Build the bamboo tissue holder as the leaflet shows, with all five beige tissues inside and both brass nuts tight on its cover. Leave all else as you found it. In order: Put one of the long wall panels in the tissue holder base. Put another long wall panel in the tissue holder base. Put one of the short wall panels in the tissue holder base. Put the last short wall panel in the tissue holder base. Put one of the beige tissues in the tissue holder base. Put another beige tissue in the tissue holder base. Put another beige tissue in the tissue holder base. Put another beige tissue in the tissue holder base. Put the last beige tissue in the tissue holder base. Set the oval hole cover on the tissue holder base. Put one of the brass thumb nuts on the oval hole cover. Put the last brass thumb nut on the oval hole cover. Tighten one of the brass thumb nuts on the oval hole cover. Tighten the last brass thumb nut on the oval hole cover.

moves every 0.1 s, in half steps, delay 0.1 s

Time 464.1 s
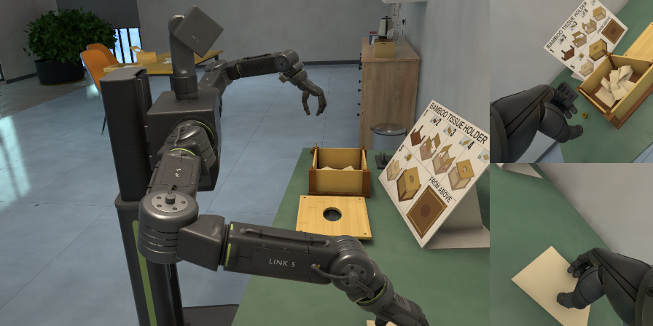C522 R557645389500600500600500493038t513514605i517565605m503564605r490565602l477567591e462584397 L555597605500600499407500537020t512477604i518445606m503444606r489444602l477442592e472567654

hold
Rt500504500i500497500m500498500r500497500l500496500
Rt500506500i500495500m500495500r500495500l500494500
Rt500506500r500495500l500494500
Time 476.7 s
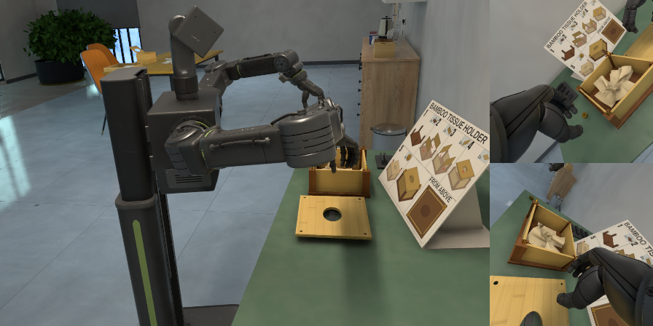C522 R558613516501600501571499570039t512514605i518565606m503565605r489565602l477566592e521562427 L555597605500600499407500537020t512477604i518445606m503444606r489444602l477442592e472567654

R453490352500516502500
R453490352500516502500
R453490352498516502500
R453492352498516502500
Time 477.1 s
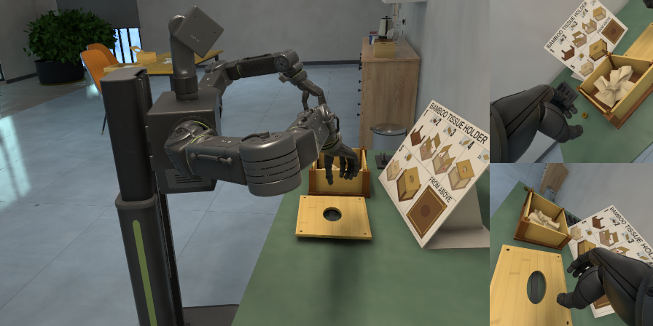C522 R552612493501600501577499564039t512514605i518565606m503565605r489565602l477566592e502566409 L555597605500600499407500537020t512477604i518445606m503444606r489444602l477442592e472567654

R453490354498516502500
R453492354500516502500
R451494353500516502500
R449500353498516502500
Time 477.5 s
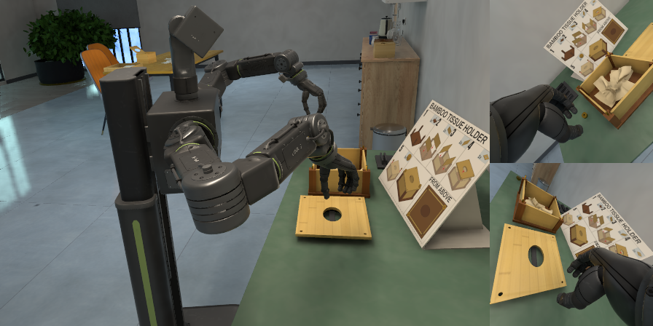C522 R545610470501600501582499557039t512514605i518565606m503565605r489565602l477566592e479575398 L555597605500600499407500537020t512477604i518445606m503444606r489444602l477442592e472567654

R449504355498516502500e362568498
R446512356498516502500e372568510
R444518358500516502500e379558519
R442528360500516502500e382542526
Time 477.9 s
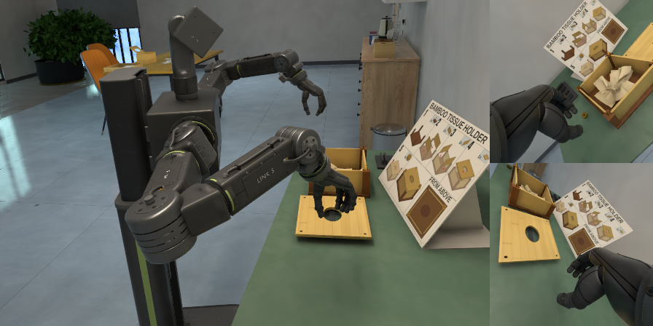C522 R538610448501600501587499549039t512514605i518565606m503565605r489565602l477566592e457585397 L555597605500600499407500537020t512477604i518445606m503444606r489444602l477442592e472567654

R437536361500516502500e389518531
R435542363498516502500
R434548366498516502500
R434554368498516502500
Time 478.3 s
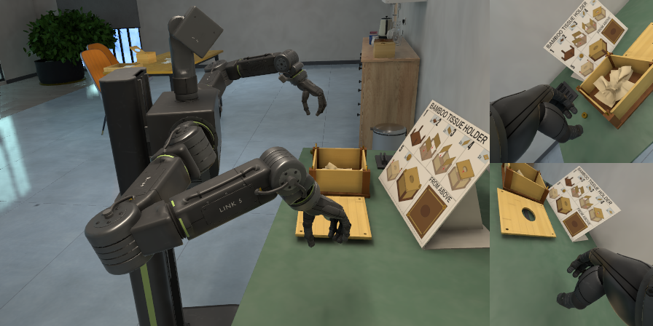C522 R530615426500600501591499542039t512514605i518565606m503565605r489565602l477566592e439590401 L555597605500600499407500537020t512477604i518445606m503444606r489444602l477442592e472567654

R432558370498516502500e433522537
R431560372498516502500e443524535
R433560374498514502500e454524530
R435566383498514502500e467522525
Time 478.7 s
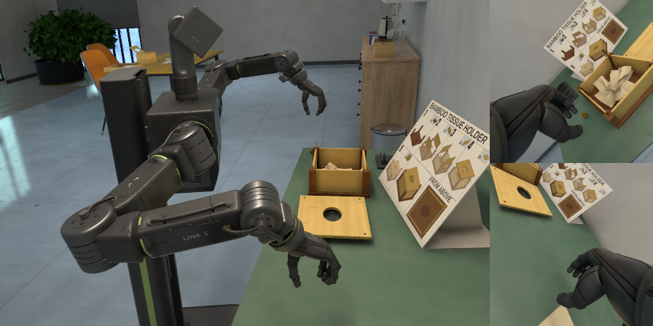C522 R520623406500600501594500534039t512514605i518565606m503565605r489565602l477566592e427593406 L555597605500600499407500537020t512477604i518445606m503444606r489444602l477442592e472567654

R443568397498512502500
R460566428
R477558459
R489540484
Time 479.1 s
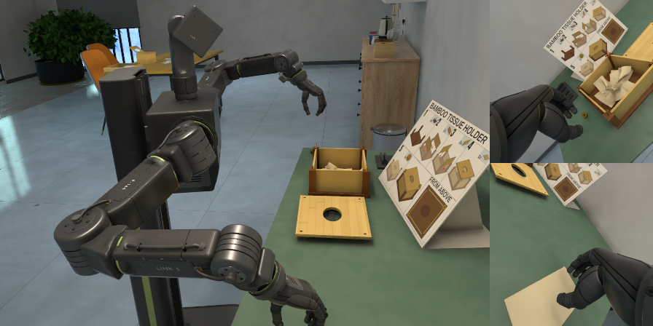C522 R512633389500600501596500528039t512514605i518565606m503565605r489565602l477566592e423597410 L555597605500600499407500537020t512477604i518445606m503444606r489444602l477442592e472567654

R495522495498502500500
hold
hold
hold
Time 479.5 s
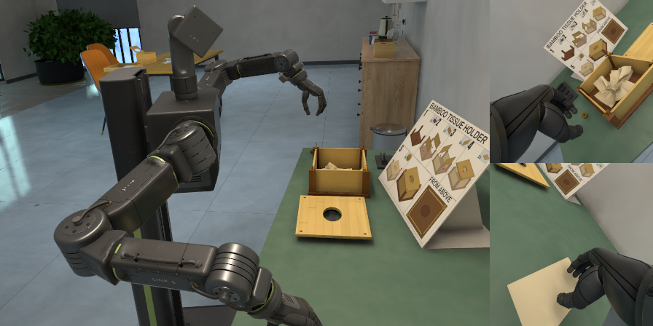C522 R510639387500600500596500527039t512514605i518565606m503565605r489565602l477566592e422597410 L555597605500600499407500537020t512477604i518445606m503444606r489444602l477442592e472567654

hold
hold
hold
R499498504
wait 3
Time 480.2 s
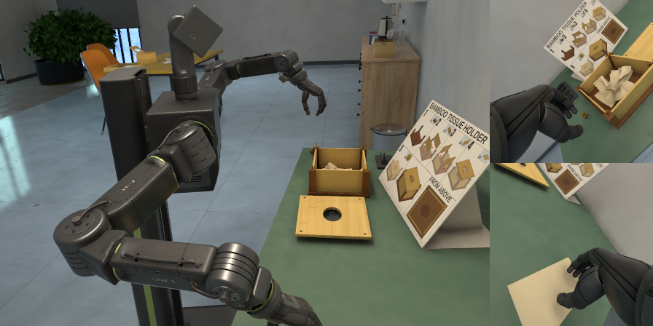C522 R510639388500600500596500527039t512514605i518565606m503565605r489565602l477566592e422597410 L555597605500600499407500537020t512477604i518445606m503444606r489444602l477442592e472567654

R498500500
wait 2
R498506502
R498514502
R498524502
R500530500
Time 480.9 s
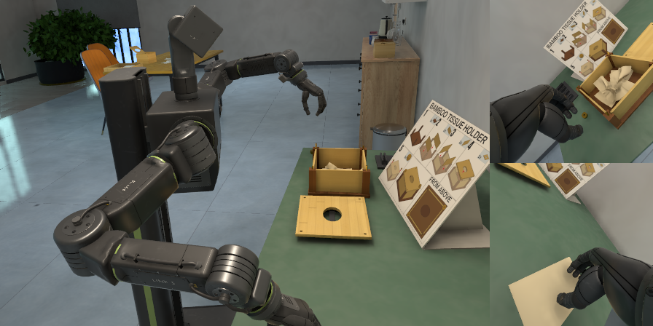C522 R510640388500600500596500527039t512514605i518565606m503565605r489565602l477566592e422598411 L555597605500600499407500537020t512477604i518445606m503444606r489444602l477442592e472567654

R500530500
R500528500
hold
hold
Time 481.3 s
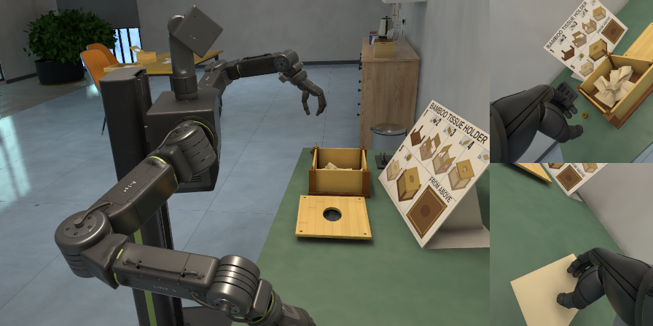C522 R510645388500600500596500527039t512514605i518565606m503565605r489565602l477566592e422598411 L555597605500600499407500537020t512477604i518445606m503444606r489444602l477442592e472567654

hold
Rt500504500i500497500m500497500r500497500l500499500
R498502500t500507500i500494500m500495500r500495500l500497500
Rr500495500
Rt500506500i500494500m500495500r500495500l500497500
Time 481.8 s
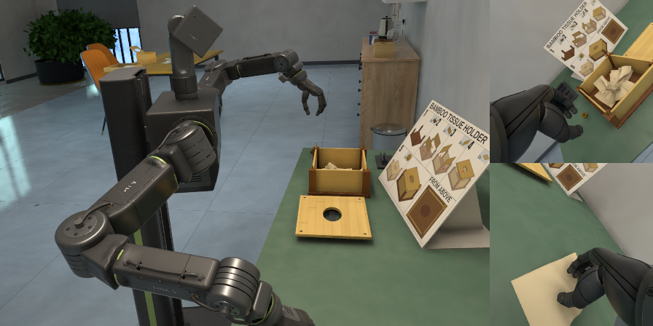C522 R510645388500600500596500527034t512516605i518563606m503563605r489562602l477565592e422598411 L555597605500600499407500537020t512477604i518445606m503444606r489444602l477442592e472567654

Rt500505500i500494500m500495500r500495500l500497500
Rt500505500i500494500m500495500r500495500l500497500
Rt500505500i500493500m500495500r500494500l500497500
Rt500505500i500493500m500495500r500494500l500496500
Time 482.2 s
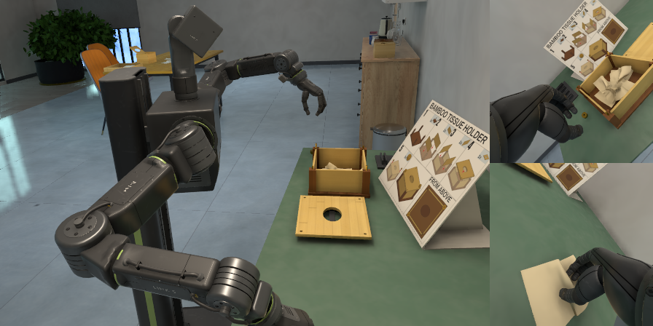C522 R510645388500600500596500527021t512523605i518556606m503557605r489556602l477562592e422598411 L555597605500600499407500537020t512477604i518445606m503444606r489444602l477442592e472567654

Rt500505499i500493499m500495500r500494500l500495500
Rt500506499i500493499m500495500r500494500l500495500
Rt500505500i500494500m500495500r500494500l500494499
Ri500495500m500495500r500494500l500494499
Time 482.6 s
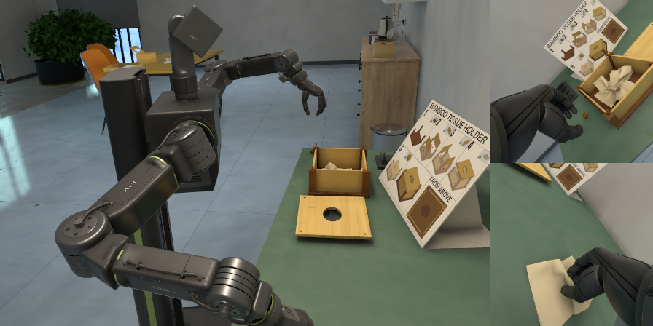C522 R510645388500600500596500527008t512528604i518548605m503550605r489549602l477556592e422598411 L555597605500600499407500537020t512477604i518445606m503444606r489444602l477442592e472567654

Rt500504500i500495500m500495500r500494500l500494500
Rt500505500i500494499m500495500r500494500l500495500
Rt500506500i500494499m500495500r500495499l500495500
Rt500507500m500495500l501495500
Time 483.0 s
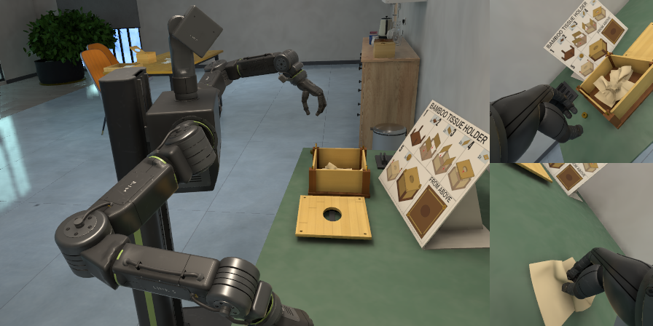C522 R510645388500600500596500527000t512532605i518543606m503544606r489541603l476548592e422598411 L555597605500600499407500537020t512477604i518445606m503444606r489444602l477442592e472567654

Rt500502499i499497499m500494500l501495500
Rt501513496i499492497m501496498l500494500
Rt503523492i498488495m501493497l500495500
Rt503530489i498486494m501493496
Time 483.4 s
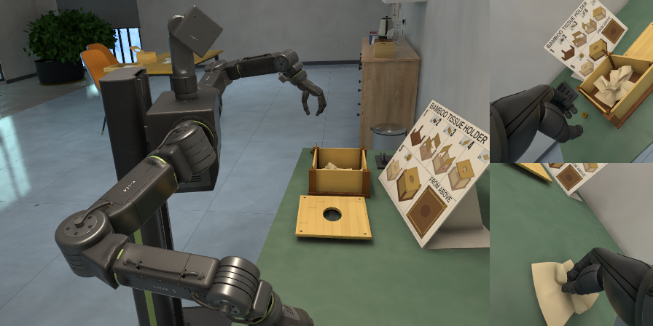C522 R510645388500600500596500527000t512531606i518541605m503541606r489539602l477543592e422598411 L555597605500600499407500537020t512477604i518445606m503444606r489444602l477442592e472567654

R498500500
R498484500
R500460500i498485493e500494498
R500426500e501488496
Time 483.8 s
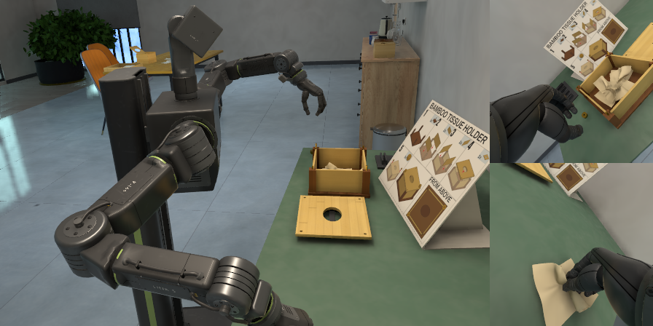C522 R510645388500600500596500527000t511533606i517542606m502542607r489539602l477540592e422598411 L555597605500600499407500537020t512477604i518445606m503444606r489444602l477442592e472567654

R500398502e499466492
R503384517e498448489
R511384532e498430487
R514406545e497442491
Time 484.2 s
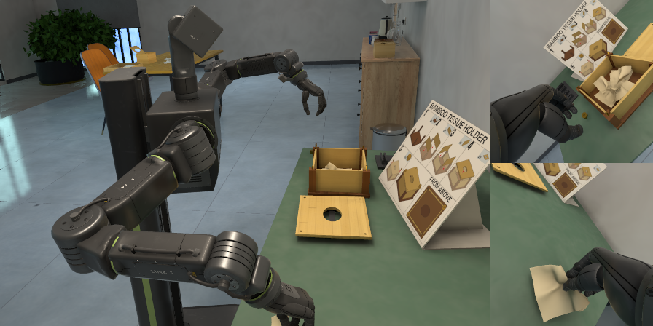C522 R511629388500600499596500527000t511534606i519542606m502543607r489539602l477540592e422592409 L555597605500600499407500537020t512477604i518445606m503444606r489444602l477442592e472567654

R516432549
R511460539
hold
hold
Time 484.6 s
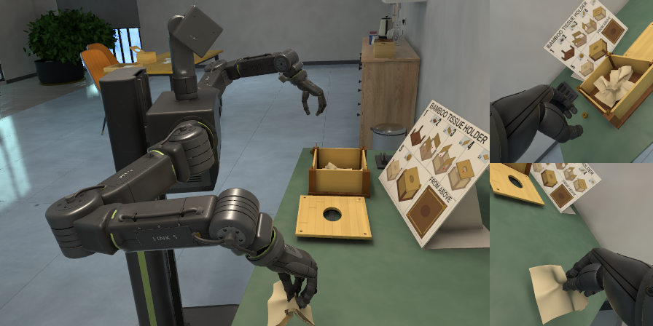C522 R513619395500600499596500527000t511534606i519542606m502543607r489539602l477540592e422586409 L555597605500600499407500537020t512477604i518445606m503444606r489444602l477442592e472567654

hold
R500498502
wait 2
R501498504
R511494518500498500500
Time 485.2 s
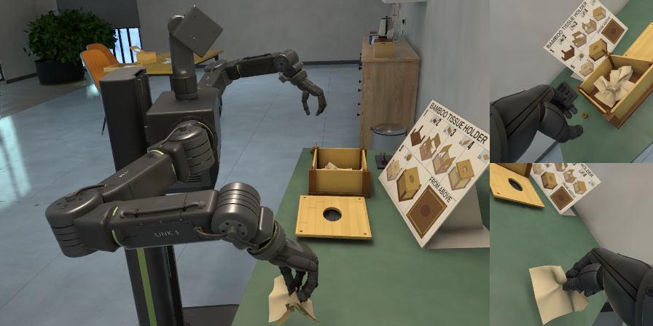C522 R513618396500600500596500527000t511534606i519542606m502543607r489539602l477540592e422586409 L555597605500600499407500537020t512477604i518445606m503444606r489444602l477442592e472567654

R526488539500496500500
R549478570500492500500
R566470597500490500500
R579464614500488500500
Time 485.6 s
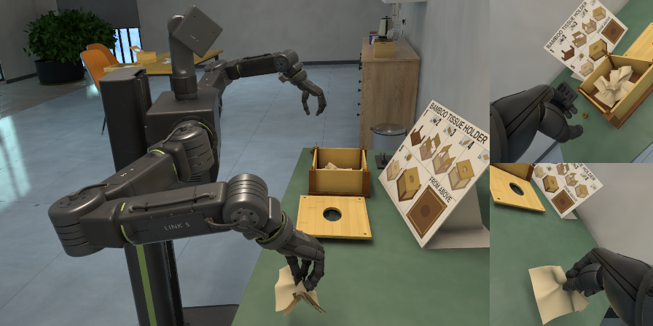C522 R519615404499600500595501530000t511534606i519542606m502543607r489539602l477540592e426584406 L555597605500600499407500537020t512477604i518445606m503444606r489444602l477442592e472567654

R582464622502488498500e582484462
R581464626502488498500e598484461
R581466630502488498500e608486464
R576470633500488498500e616484466
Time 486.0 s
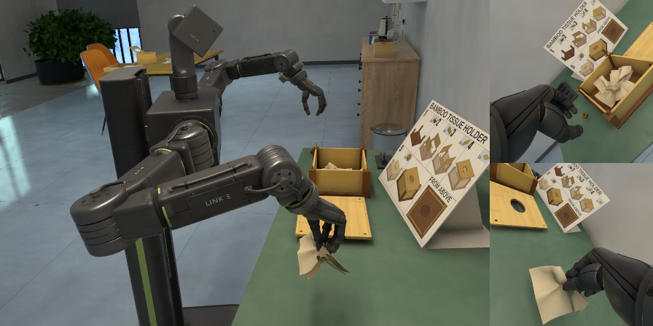C522 R532610424499600500593501536000t511534606i519542606m502543607r489539602l477540592e440581400 L555597605500600499407500537020t512477604i518445606m503444606r489444602l477442592e472567654

R572472635500488498500e627484474
R565478639500486498500
R560482643502486498500
R553488646502486498500
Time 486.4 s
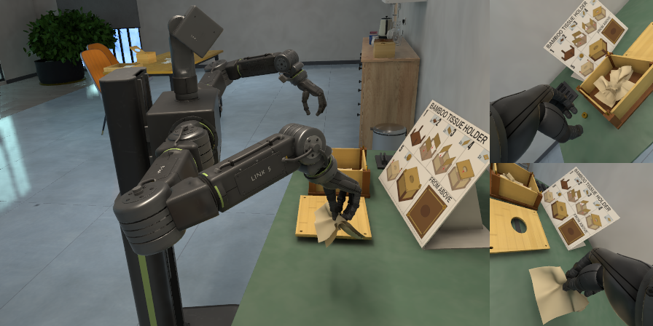C522 R542607442499600499591501542000t511534606i519542606m502543607r489539602l477540592e455580397 L555597605500600499407500537020t512477604i518445606m503444606r489444602l477442592e472567654

R547492648502486498500
R540498651500486498500
R536502653500486498500
R534504652502488498500e646480548
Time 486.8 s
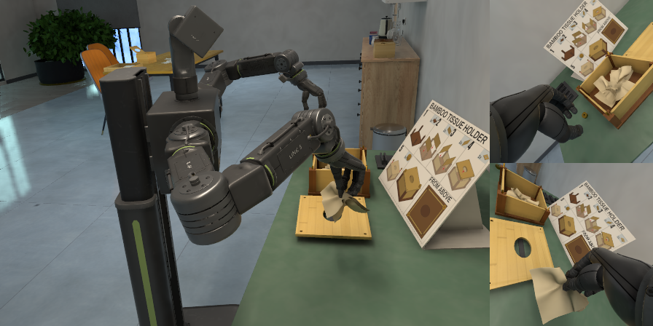C522 R550606465499600500587501548000t511534606i519542606m502542607r489539602l477540592e478577398 L555597605500600499407500537020t512477604i518445606m503444606r489444602l477442592e472567654

R532506652502488498500e645482562
R532506652502488498500e643484576
R530506652500486498500e639484590
R530506654500486498500
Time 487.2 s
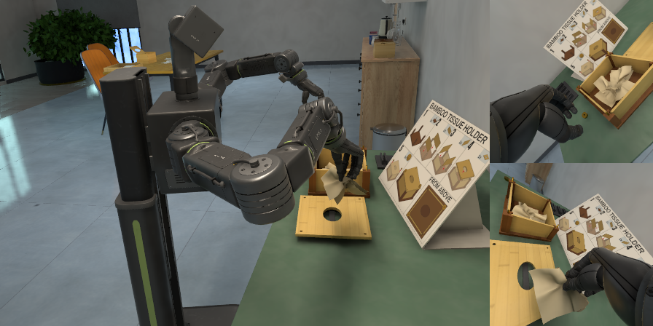C522 R555607489499600500584501554000t511534606i519542606m502542607r489539602l477540592e501575407 L555597605500600499407500537020t512477604i518445606m503444606r489444602l477442592e472567654

R532506652500486498500
R532506652502488498500
R532506652502488498500
R530506652502488498500
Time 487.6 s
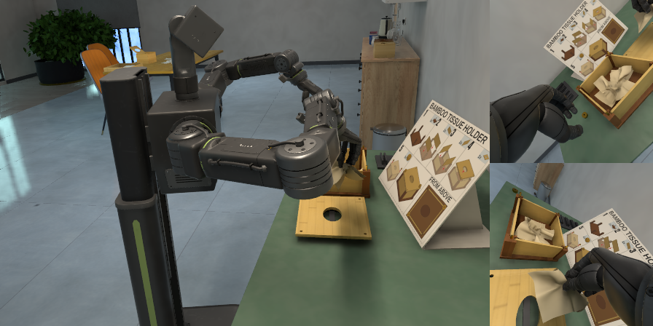C522 R560607513499600500580501560000t511534606i519542606m502542607r489539602l477540592e521573423 L555597605500600499407500537020t512477604i518445606m503444606r489444602l477442592e472567654

R530506652500486498500e576492635
R530508652500486498500
R532506650500486498500
R532506650502488498500
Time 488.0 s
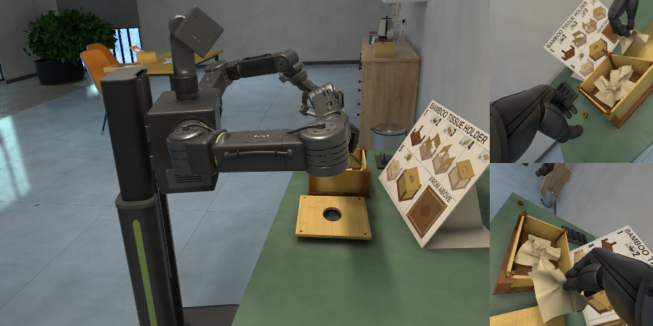C522 R564609537499600500575501566000t511534606i519542606m502542607r489539602l477540592e534572444 L555597605500600499407500537020t512477604i518445606m503444606r489444602l477442592e472567654

R533506646502488498500
R528506627502490498500
R523504600500492498500e509502599
R514502561501494496500e503500562
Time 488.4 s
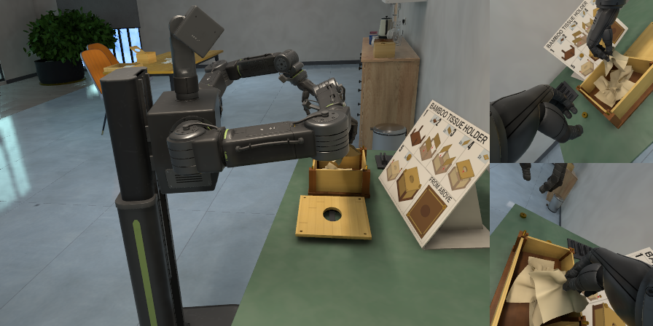C522 R569610561499600500571501571000t511534606i519542606m502542607r489539602l477540592e539573470 L555597605500600499407500537020t512477604i518445606m503444606r489444602l477442592e472567654

R507500530e501500531
Re500498512
hold
hold
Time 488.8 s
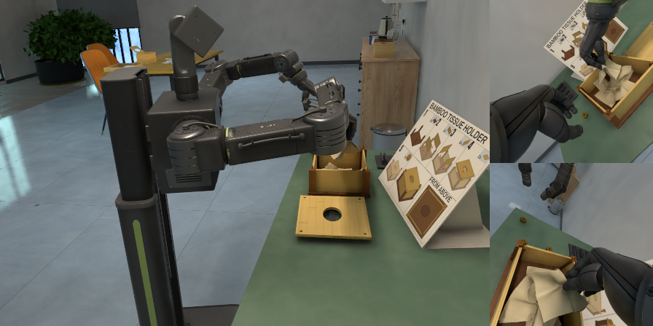C522 R570610565500600500570500572000t511534606i519542606m502542607r489539602l477540592e539572474 L555597605500600499407500537020t512477604i518445606m503444606r489444602l477442592e472567654

hold
hold
R498518498
R498542498
R500574498
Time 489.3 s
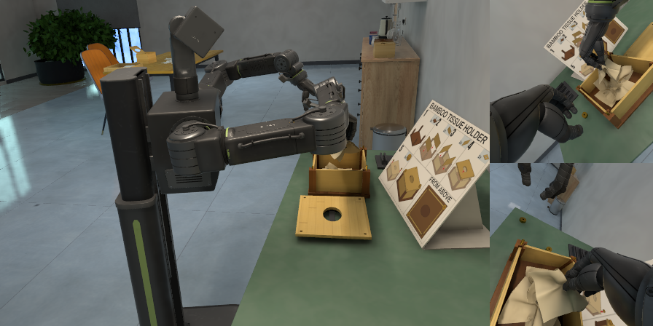C522 R570610565500600500570500572000t511534606i519542606m502542607r489539602l477540592e539572474 L555597605500600499407500537020t512477604i518445606m503444606r489444602l477442592e472567654

R498598498
R498616498
R496622497e499562504
R496608497
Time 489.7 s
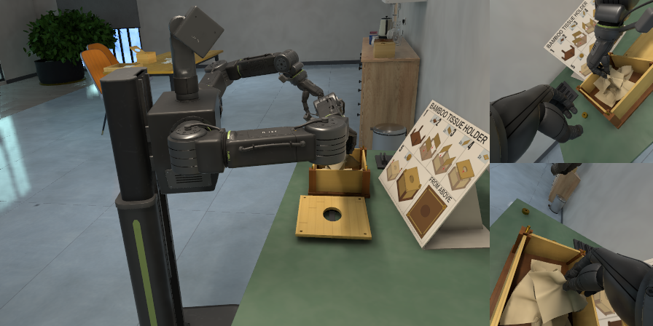C522 R571624565500600500570500572000t511534606i519542606m502542607r489539602l477540592e540580474 L555597605500600499407500537020t512477604i518445606m503444606r489444602l477442592e472567654

R496586497i497485493
R498554498t503518493i498492496m501497497r500504501l499505501
R498528498t502501498i499506500m501508499r500513501l498511501
Rt501488499i499510499m501515500r499515501l500516500
